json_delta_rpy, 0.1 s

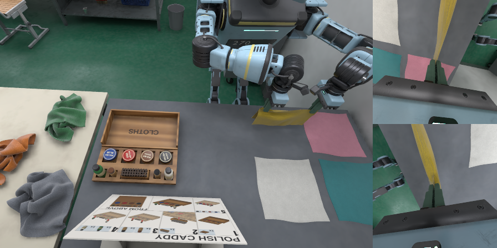R 552 -41 164, 1 0 -100, 100 -10 1, 2. L 567 159 164, 0 0 -100, -100 9 0, 2. Base. Camera 1013 -434 770, -54 7 -84, 6 100 4

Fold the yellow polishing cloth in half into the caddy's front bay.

{"right": {"position": {"x": -0.3, "y": -0.1, "z": 5.2}, "grip": 0.00}, "left": {"position": {"x": 0.3, "y": -0.4, "z": 4.0}, "rotation": {"roll": -0.3, "pitch": 0.4, "yaw": 0.0}, "grip": 0.00}}
